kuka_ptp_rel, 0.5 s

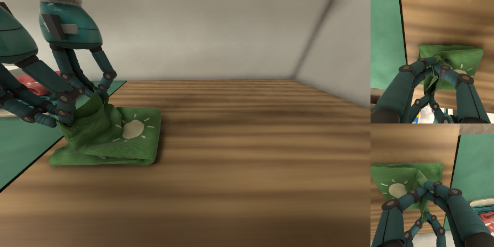R joints 114 3 -82 80 83 -78 9, 364 223 98, 17 9 -98, -6 100 8, 0, tips 0 -23 143, 12 -8 143, -12 -9 142. L joints 88 65 -68 109 -94 89 -23, 470 209 99, 2 6 -100, 6 -100 -6, 0, tips 0 11 145, 12 -2 147, -12 -2 146. Torso joints 447. Base. Head 0 36. Camera 193 0 205, 81 0 -58, 0 -100 0

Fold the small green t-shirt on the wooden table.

R: PTP_REL {A1 -2.19, A2 -4.33, A3 -1.86, A4 -5.49, A5 -2.00, A6 1.97, A7 -1.22}
L: PTP_REL {A1 -3.36, A2 1.13, A3 -1.06, A4 -0.34, A5 -2.63, A6 -3.06, A7 -1.90}
